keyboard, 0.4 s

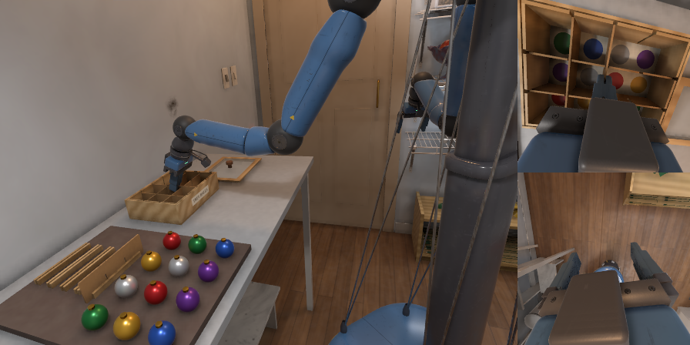R 632 397 1345, 3 94 34, 100 0 -9, 94. L -327 414 970, -37 92 13, 34 0 94, 2. Base. Camera 477, -4 37 93, 100 9 0

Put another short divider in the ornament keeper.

L> f5 z20
